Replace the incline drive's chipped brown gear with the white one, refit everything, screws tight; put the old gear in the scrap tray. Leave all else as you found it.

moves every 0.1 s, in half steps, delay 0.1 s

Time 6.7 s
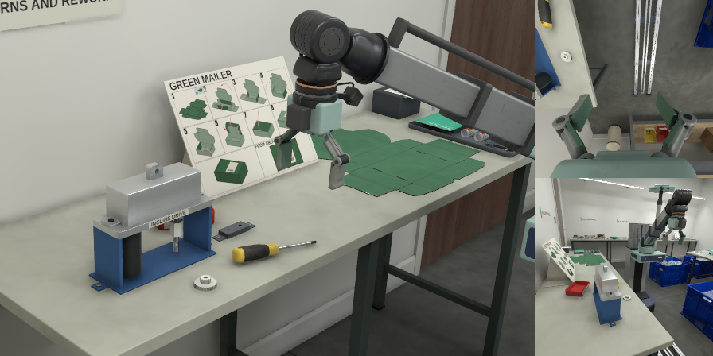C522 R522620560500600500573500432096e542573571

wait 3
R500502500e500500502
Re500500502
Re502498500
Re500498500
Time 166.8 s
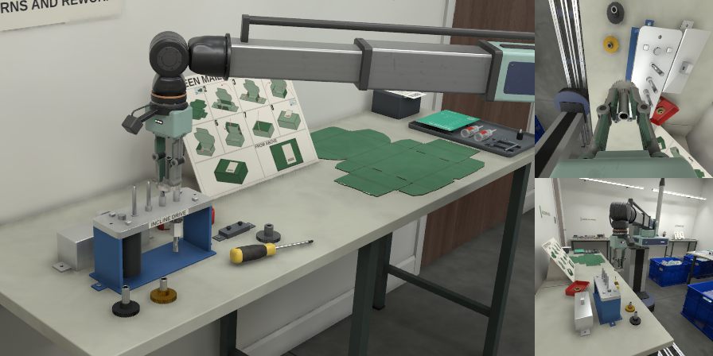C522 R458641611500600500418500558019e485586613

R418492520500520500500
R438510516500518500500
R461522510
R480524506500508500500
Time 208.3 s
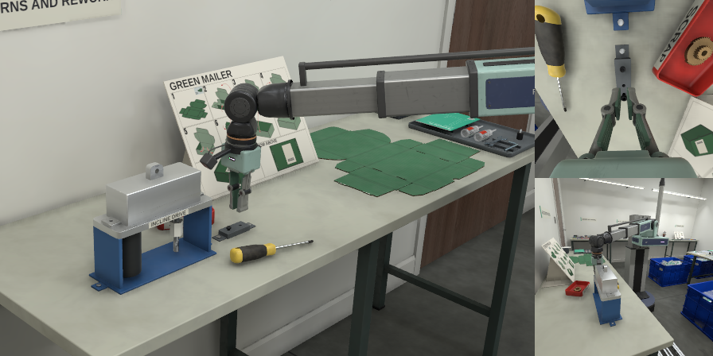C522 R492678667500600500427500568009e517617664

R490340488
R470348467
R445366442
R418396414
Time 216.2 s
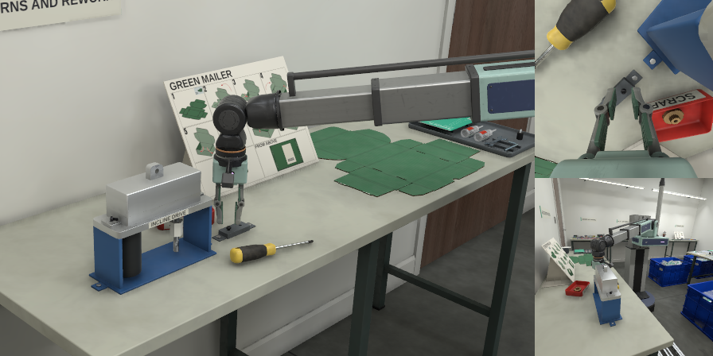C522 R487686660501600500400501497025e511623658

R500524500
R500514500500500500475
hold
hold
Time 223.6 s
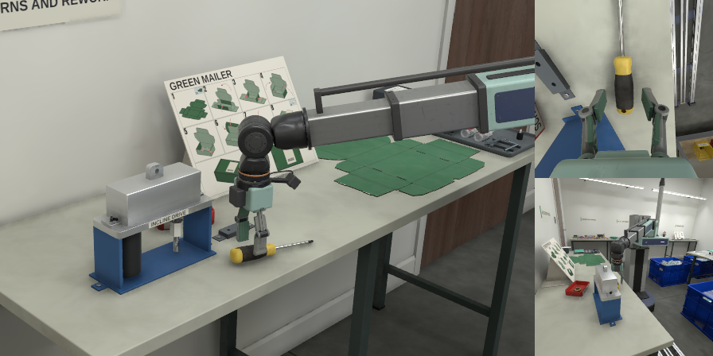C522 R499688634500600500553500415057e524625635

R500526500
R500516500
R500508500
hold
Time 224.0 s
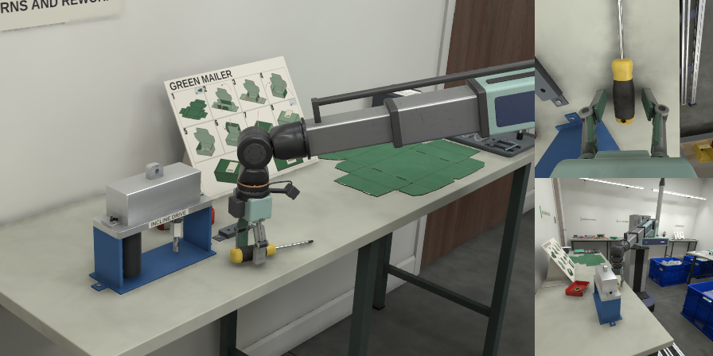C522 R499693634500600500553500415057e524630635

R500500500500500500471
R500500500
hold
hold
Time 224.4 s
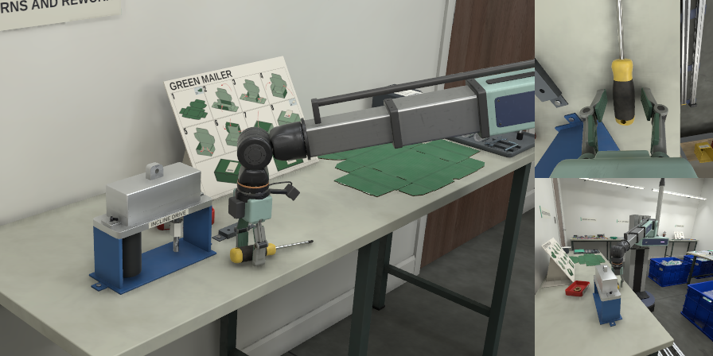C522 R499693634500600500553500415047e524630635

hold
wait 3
R500486500497500505500
R500468500493498513500
R502438502482494527500
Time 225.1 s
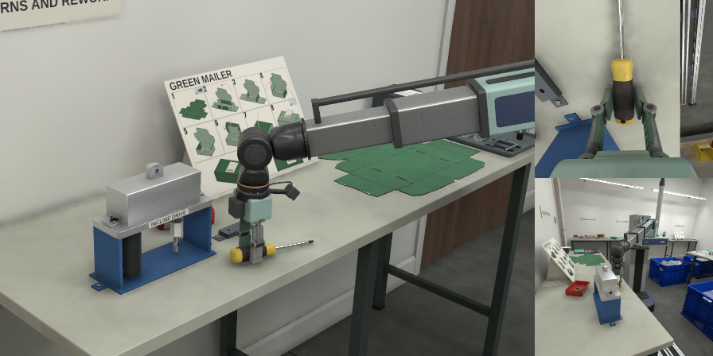C522 R499693634500600500553500415032e524630635

R502412502474492540500
R501390504462488556500
R501378504452486568500
R503380505444486574500
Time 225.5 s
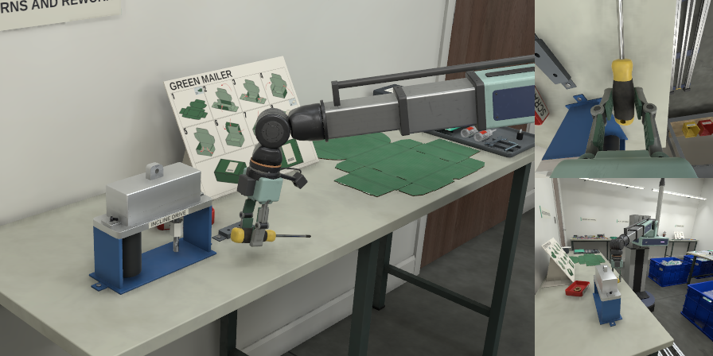C522 R499681635481597487557500418032e534621642

R503390505439486577500
R503408505437486577500
R503426507437486577500
R504448509436486575500
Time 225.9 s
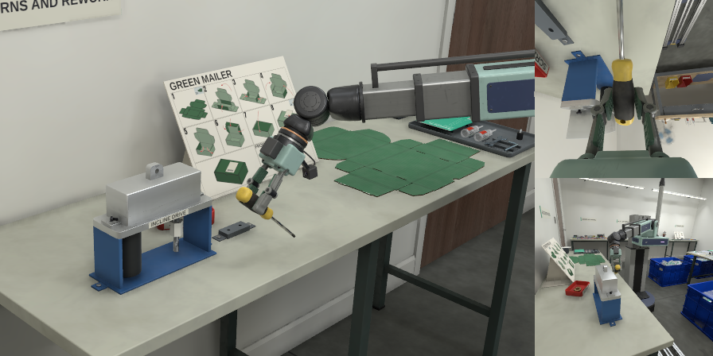C522 R500663635448573456564499423032e554617657

R504466511434486572500
R504484511440488565500
R504496511446490556500
R502502509459492543500
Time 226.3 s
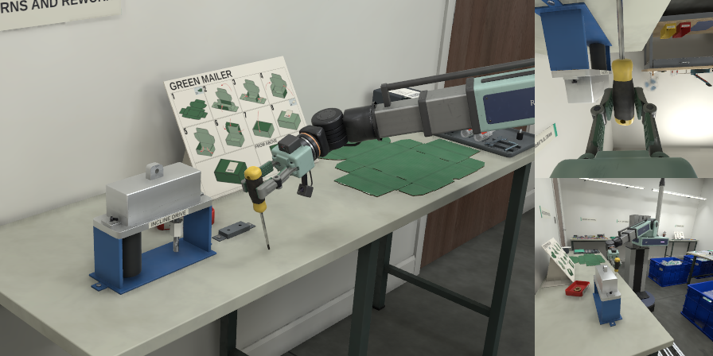C522 R501656636432528432571499429032e563633669

R503504507472494529500
R502508502484498517500
R502512502495498505500
R505514503511500488500
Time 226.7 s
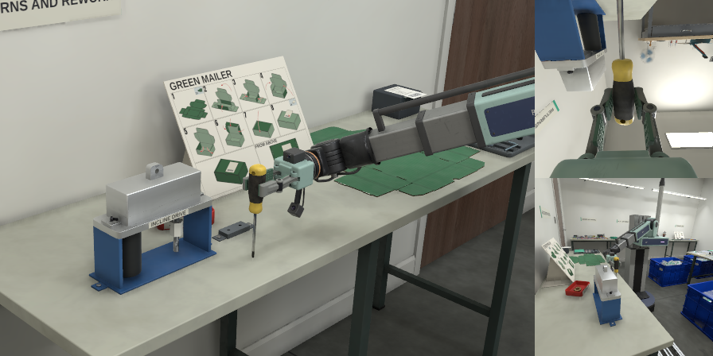C522 R502657637432501427573500432032e562646673

R510516510530500471500
R515516515546500456500
R516516520553500450500
R512516519555500450500
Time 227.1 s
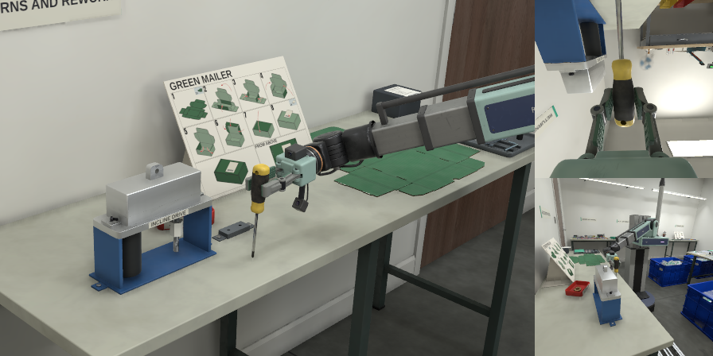C522 R503657638433515427574500432032e563640673

R509514514555502450500
R504512509555502450500
R501512504555502448500
R498512502555502448500
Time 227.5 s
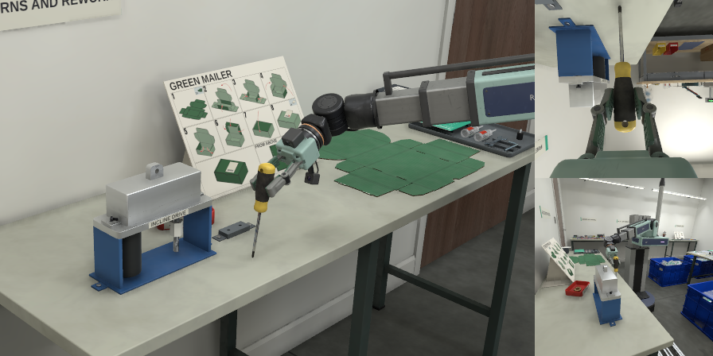C522 R506658640442551437574500433032e562623670

R498510502557502448500
R496510499557500448500
R496510499555500448500
R496510501555502450500
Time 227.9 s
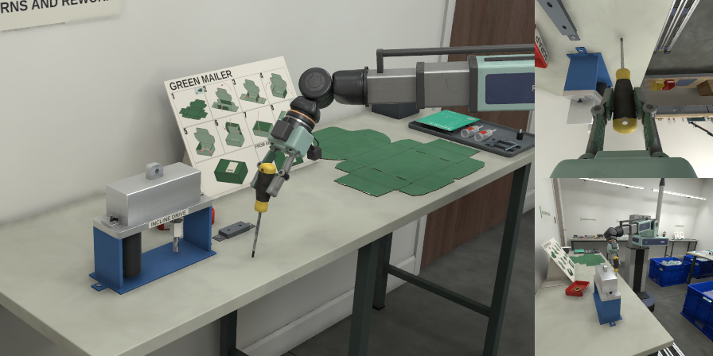C522 R506658640460581457574500433031e553609661

R496510501553502452500
R496510501542502464500
hold
R498510502
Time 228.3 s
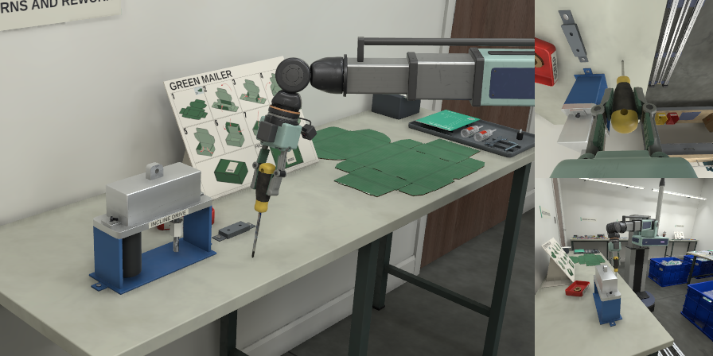C522 R505657640482597481574500432031e540601649

hold
hold
hold
R496496501502500498500
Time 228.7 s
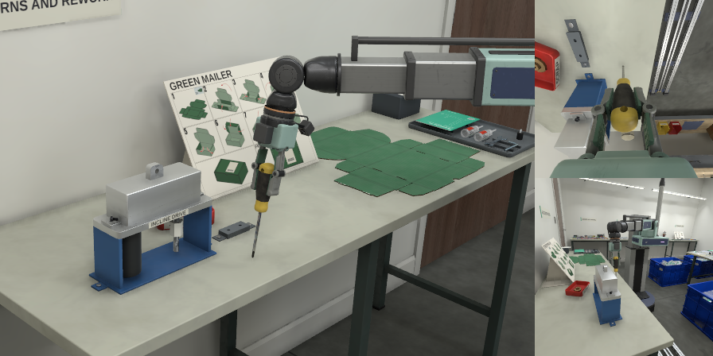C522 R506658640486598486574500432031e538601647

R494480501502496498500
R484454501505476497500
R473426503505452497500
R454406503509418496500
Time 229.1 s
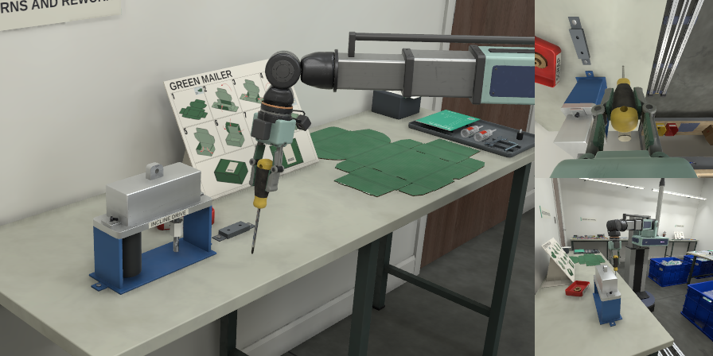C522 R504654640489598486578500437031e537599647

R436392505511394496500
R421380506513376497500
R411372506513370498500
R405370507512366500500
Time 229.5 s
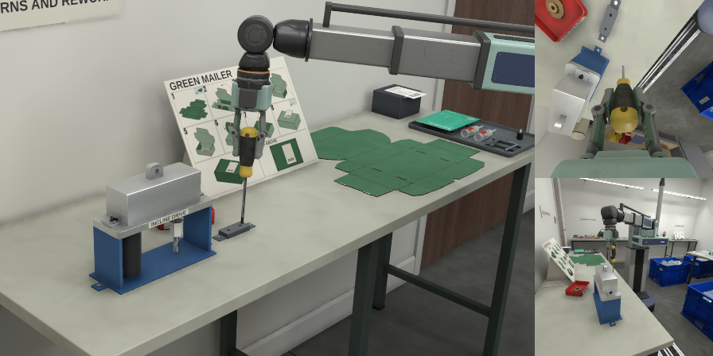C522 R494636641498599488599500490031e522584647

R403374507511366504500
R407388506511366506500
R415408505511370508500
R436440503509388508500
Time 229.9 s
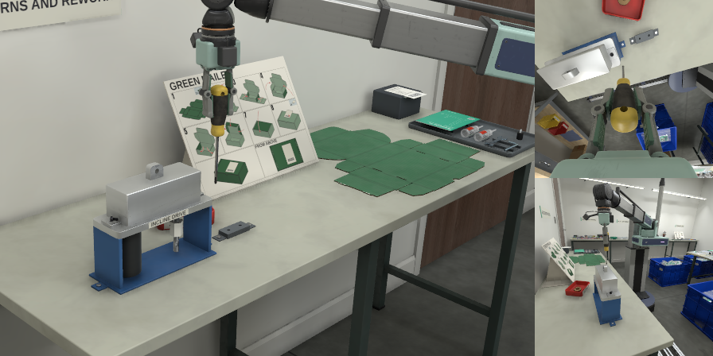C522 R479617642503600496580501560031e504566645

R454470503507412507500
R475490503503446505500
R487498502502472502500
hold
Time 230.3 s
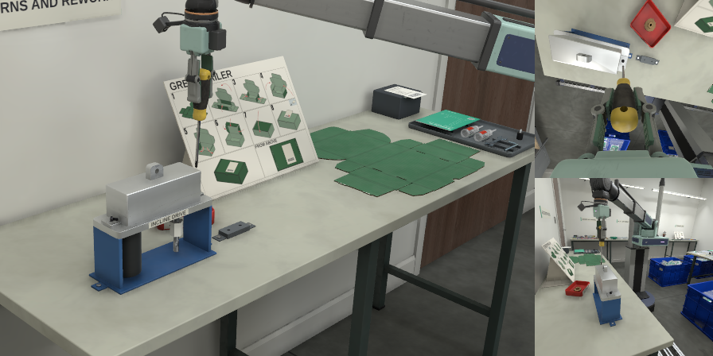C522 R471611643500600500544500590031e496559643

hold
hold
hold
R500520500500488500500
R500540502500478500500
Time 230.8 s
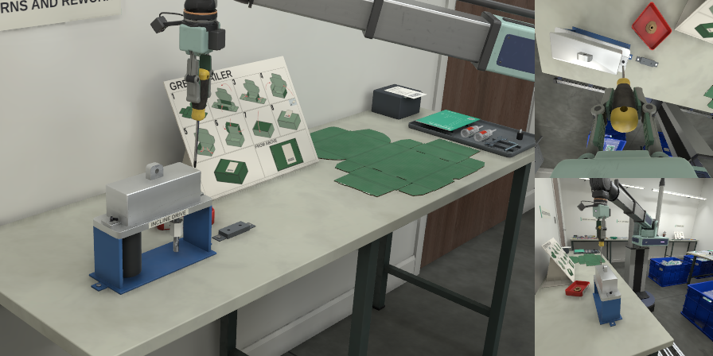C522 R471611643500600500542500591031e496559642

R500550502500468500500
R499546504500466500500
R502538502500474500500
R502530500
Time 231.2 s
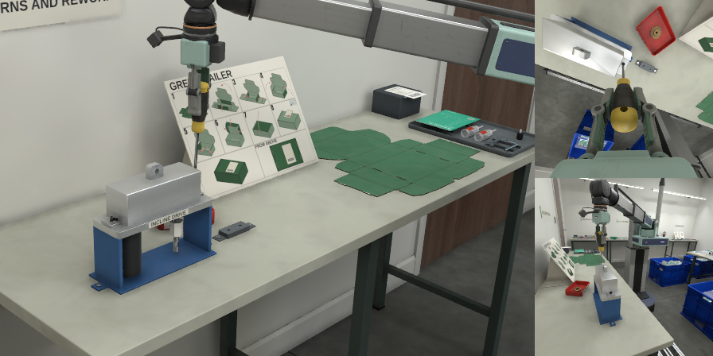C522 R471618643500600500526500597031e496565643

R500524500
R500518500
R500514500
R500512500
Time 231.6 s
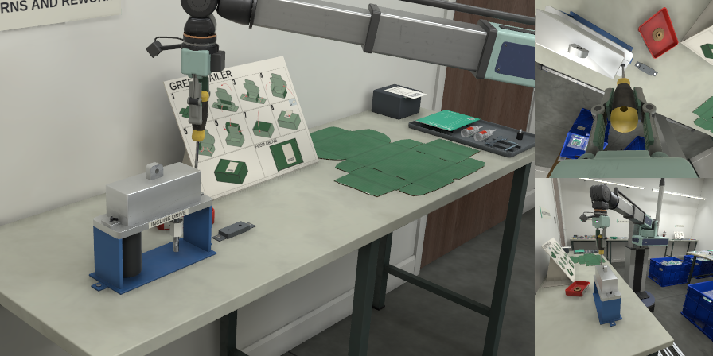C522 R471622643500600500522500598031e496569643

R500508500
hold
hold
R498506498500548500500
R499506496500598500500
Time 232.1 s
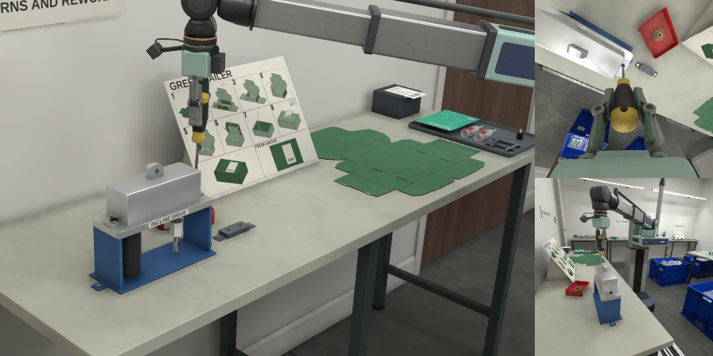C522 R471623643500600500522500598031e496570643

R497506493500638500500
R497506493500654500500
R495506495500658500500
R495506495500660500500
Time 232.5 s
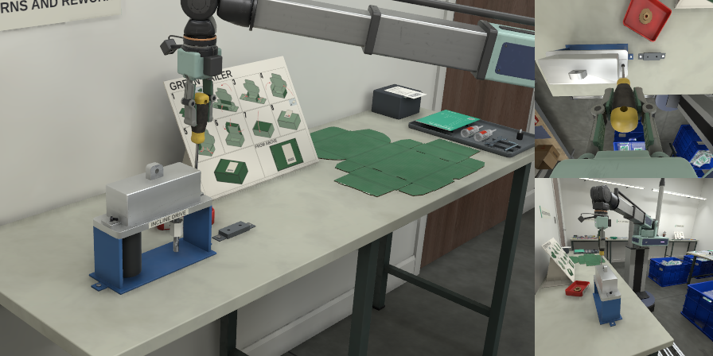C522 R471623642500600500574500567031e496570642

R493506496500660500500
R492506498500660500500
R492506500500660500500
R492506500500660500500
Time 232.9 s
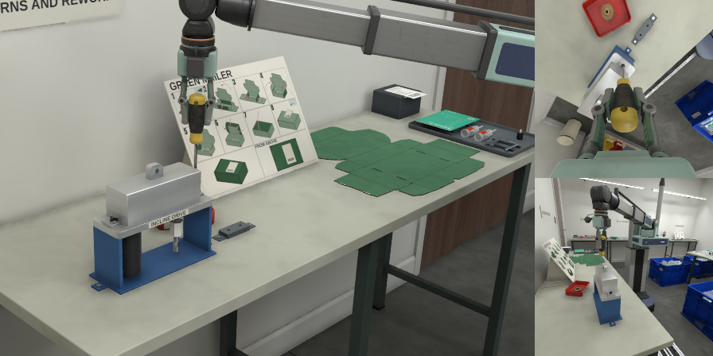C522 R470623642500600500599500486031e495570642

R493506503502660500500
R493506503502662500500
R495506505500662500500
R496506507500660500500
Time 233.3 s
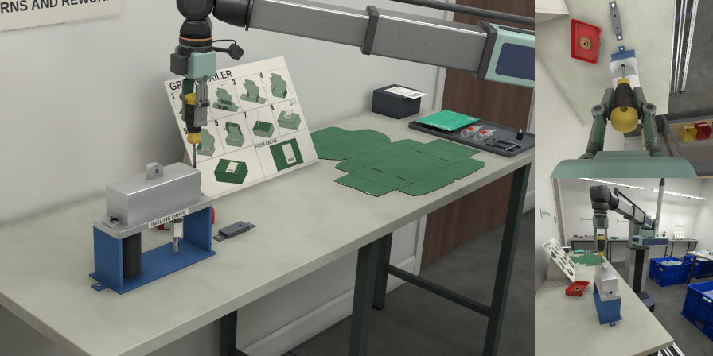C522 R469623642500600500552500415031e494570642

R496506507500660500500
R498506508500660498500
R500506508500660498500
R503506507500660498500
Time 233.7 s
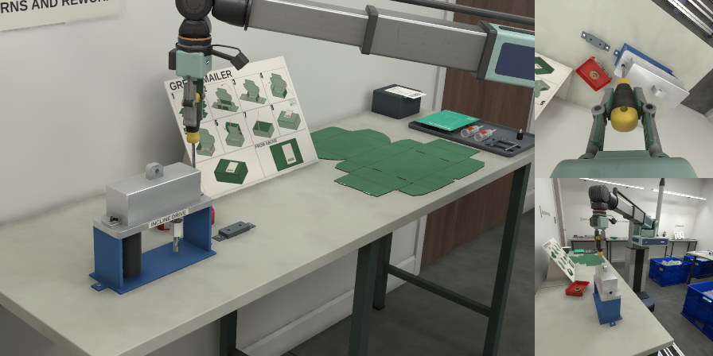C522 R468623643500600500467500405031e493570643

R505506507500660500500
R505506505500660500500
R507506504500660500500
R506506501500662498500
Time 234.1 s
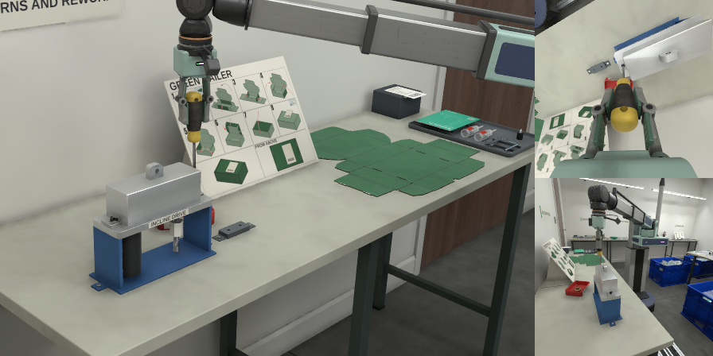C522 R469623644500600500406500465031e494570644

R506506501500662498500
R506506499498652500500
R506498499498612500500
R502492498500556500500
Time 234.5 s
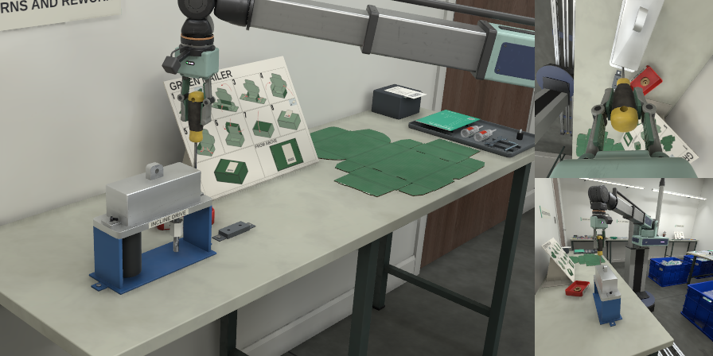C522 R470623644500600500413500550031e494570644

R498490500500478500500
R496492499500412500500
R494496501500370500500
R494498499500352500500
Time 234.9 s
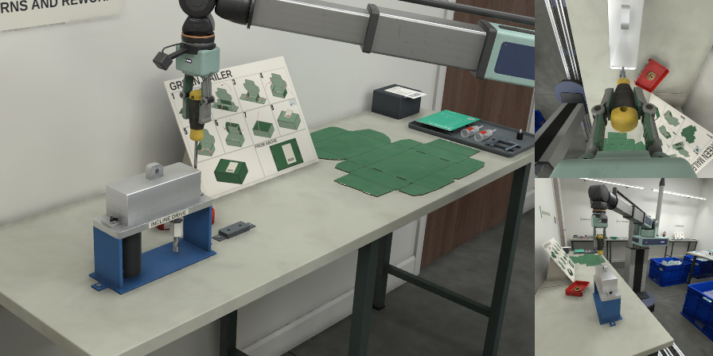C522 R470622644500600500417500556031e495569644

R494498499500346500500
R495498497500344500500
R495500495500344500500
R495500493500344500500
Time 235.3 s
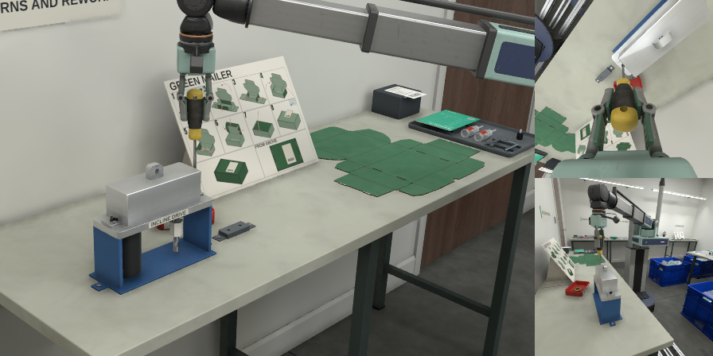C522 R469622644500600500403500476031e494569644

R497500493500344500500
R499500494500344500500
R501500494500344500500
R501500494500344500500
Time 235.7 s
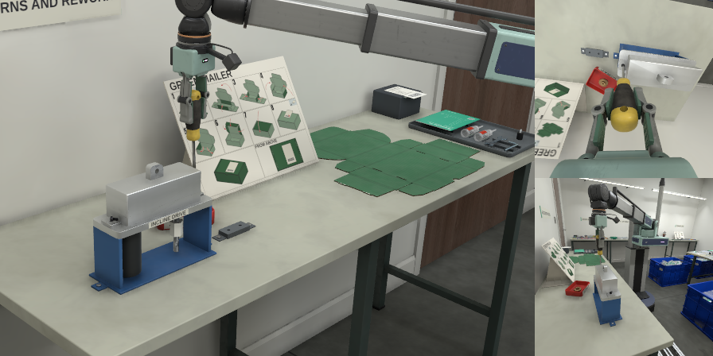C522 R468622643500600500455500410031e493569643

R503500495500344500500
R503500495500344500500
R505500495500342500500
R507500497500342500500
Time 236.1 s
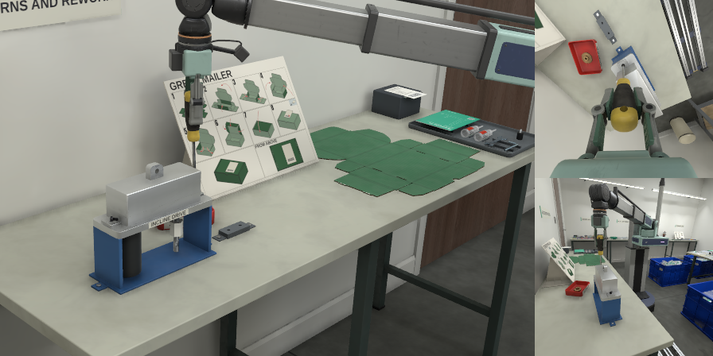C522 R469622642500600500539500408031e493569642

R507498497500344500500
R508498500500344500500
R508498502500344500500
R507500504500342500500
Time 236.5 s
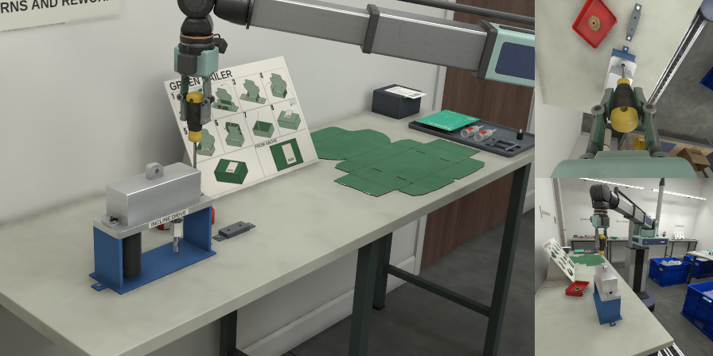C522 R470622642500600500596500471031e495569641

R505500505500344500500
R503502505500352500500
R503508505500392500500
R502514502500446500500
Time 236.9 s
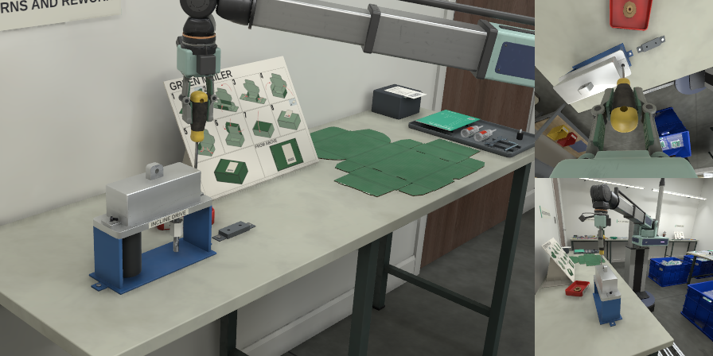C522 R471622642500600500584500554031e495569642

R500512500500522500500
R496508497500588500500
R495506495500630500500
R495506495500650500500
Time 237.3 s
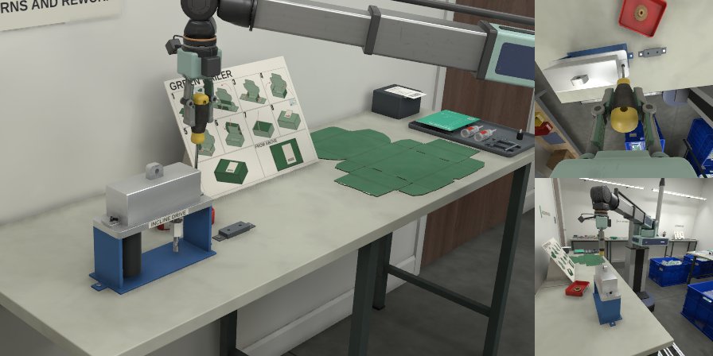C522 R471623642500600500580500560031e496570642

R493506496500656500500
R492506498500658500500
R492506500500660500500
R492506500500660500500
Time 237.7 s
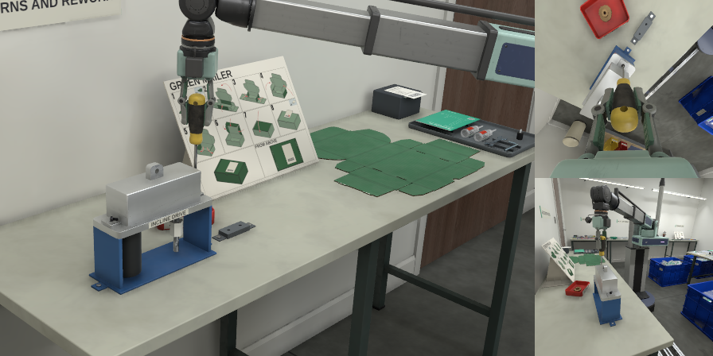C522 R470623642500600500598500481031e495570642

R493506503502660500500
R493506503500658500500
R495506505500658500500
R496506507500658500500
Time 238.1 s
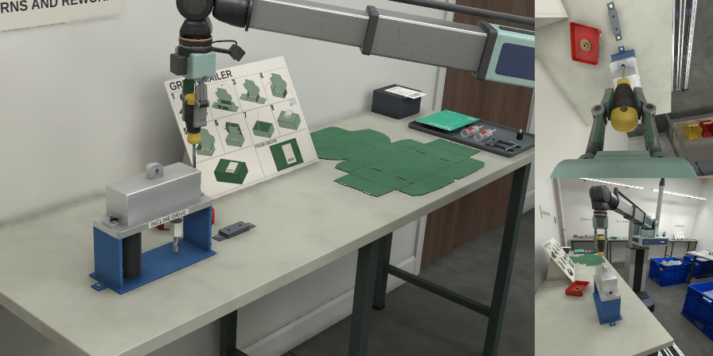C522 R469623642500600500549500413031e494570642

R498506508500660500500
R498506508500660500500
R501506506500660498500
R501506506500660498500
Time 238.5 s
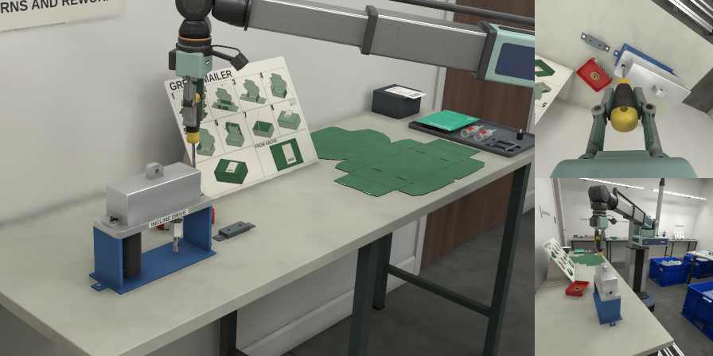C522 R469623643500600500465500406031e493570643

R503506505500658498500
R505506505500658500500
R507506504500658500500
R508506502500660500500
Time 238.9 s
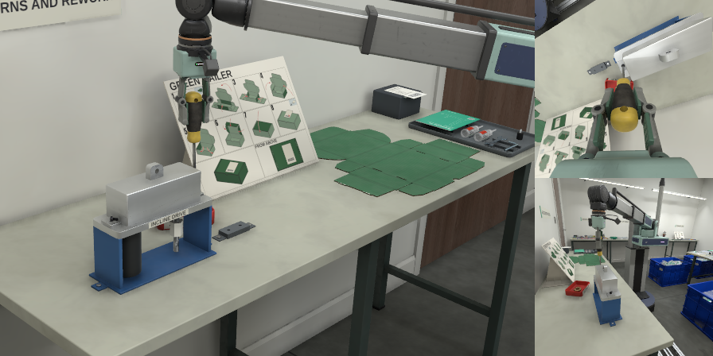C522 R469623644500600500406500466031e493570644

R506506501500660500500
R506506499500652500500
R504506499500610500500
R502506498500564500500
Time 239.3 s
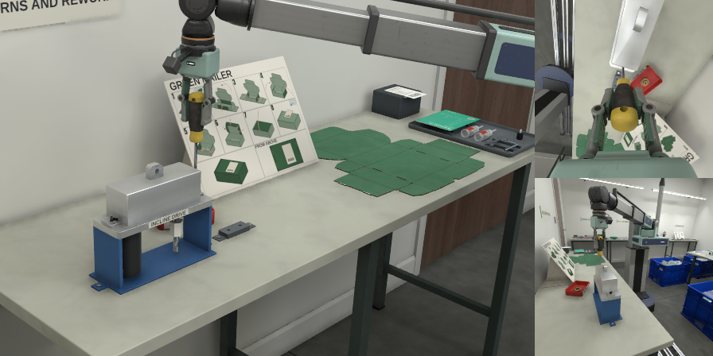C522 R470623644500600500413500550031e495570644

hold
hold
hold
hold
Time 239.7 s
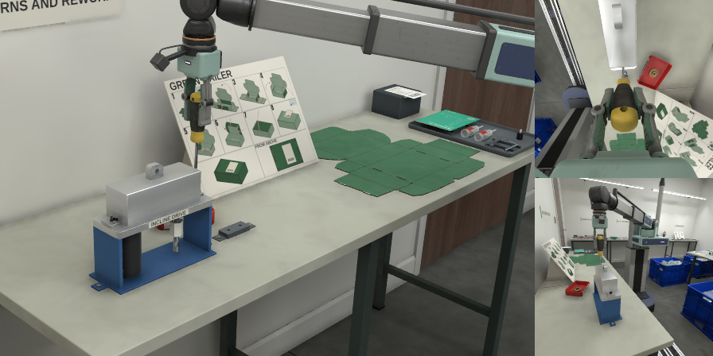C522 R470623644500600500430500571031e495570644

R500498500
R498492500500494500500
R498490500500454500500
R496492501500406500500
R494496501500368500500
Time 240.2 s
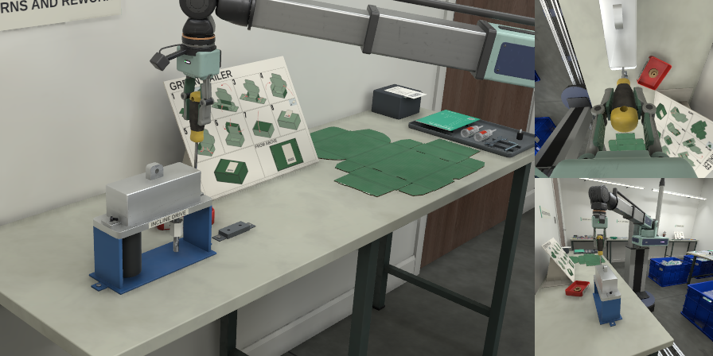C522 R470623644500600500426500567031e495569644

R492500500500352498500
R493500496500346498500
R495500495500344500500
R495500495500344500500
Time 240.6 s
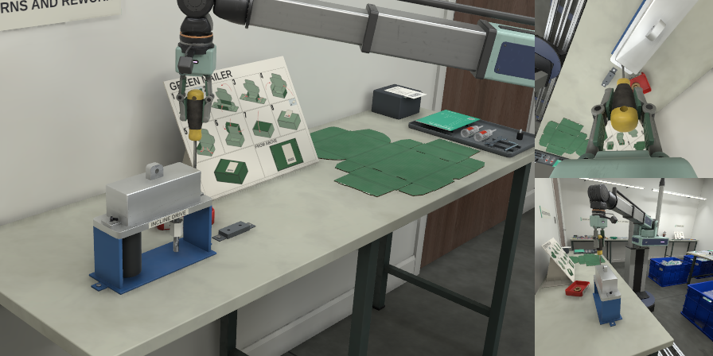C522 R469622644500600500400500498031e494569644

R497498495500344500500
R497498493500344500500
R499498494500342500500
R501500494500342500500
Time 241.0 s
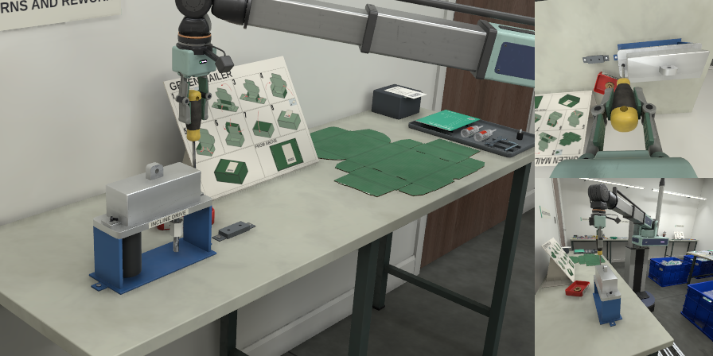C522 R469622643500600500437500422031e493569643

R501500494500342500500
R503500495500344500500
R503500495500344500500
R505500495500344500500
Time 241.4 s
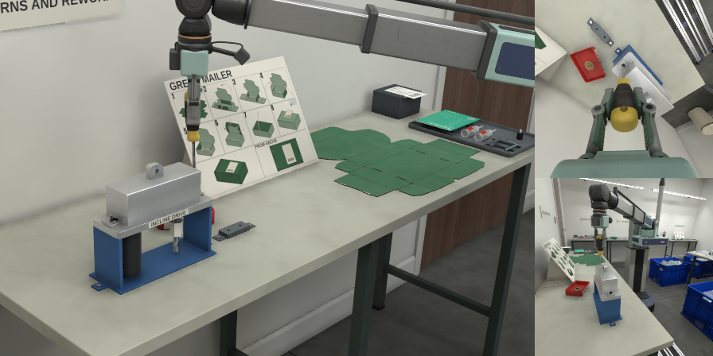C522 R469622642500600500519500402031e493569642

R507500497500344500500
R507500497500344500500
R508500500500344500500
R508498502500342500500
